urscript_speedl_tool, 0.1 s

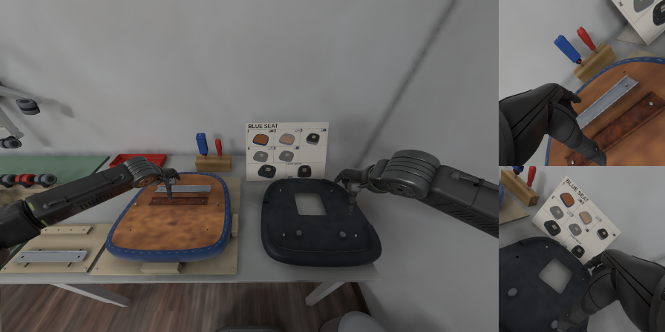R 277 391 312, 0 100 -1, 0 1 100, 61, tips 13 -10 103, 13 89 104, 5 37 62, -9 33 56, -18 33 50. L -294 499 430, 0 100 0, 1 0 -100, 61, tips 13 11 103, 15 -87 105, 4 -38 76, -8 -34 56, -18 -33 50. Base. Head 0 42. Camera 1442, 0 67 74, 100 0 0

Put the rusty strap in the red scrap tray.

speedl(in_tool([0.000, 0.000, 0.000, 0.00, 0.00, 0.00]), a=5) # right
rq_move(63) # right
set_thumb([0.000, 0.000, 0.000]) # right
set_index([0.000, 0.000, 0.000]) # right
set_middle([0.000, 0.000, 0.000]) # right
set_ring([0.000, 0.000, 0.000]) # right
set_little([0.000, 0.000, 0.000]) # right
speedl(in_tool([0.000, 0.000, 0.000, 0.00, 0.00, 0.00]), a=5) # left
rq_move(0) # left
set_thumb([0.000, 0.000, 0.000]) # left
set_index([0.000, 0.000, 0.000]) # left
set_middle([0.012, -0.115, -0.002]) # left
set_ring([0.000, 0.000, 0.000]) # left
set_little([0.000, 0.000, 0.000]) # left
set_base([0.000, 0.000, 0.00])
set_head([0.00, 0.00])
